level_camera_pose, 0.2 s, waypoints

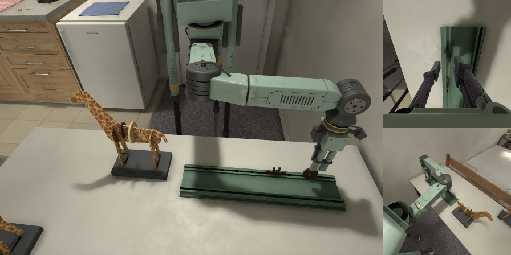R 365 606 464, 0 100 0, -13 0 -99, 30. Base. Camera 704, -3 69 72, 100 5 0
R591652366500600500487500401030 B500500500

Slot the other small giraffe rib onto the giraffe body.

R591654366500600500487500401030
